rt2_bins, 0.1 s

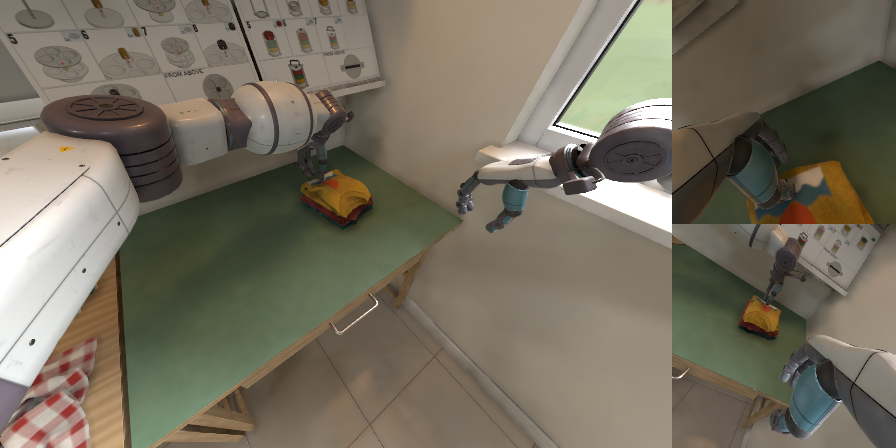R 559 -397 962, 0 -1 -100, 94 34 0, 49, tips 22 23 153, 30 93 155, 6 93 155. L 945 -45 862, -10 -10 -99, -74 -65 14, 29, tips 21 -34 153, 30 -83 154, 6 -83 154. Base. Head -9 46. Camera 235 -12 1321, 69 -10 -72, -15 -99 0

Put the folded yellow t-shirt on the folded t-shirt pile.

0 128 128 128 128 128 128 149 128 128 128 128 128 128 128 128 128 128 129 129 130 126 128 180 128 131 128 128 125 128 128 125 128 128 128 128 128 128
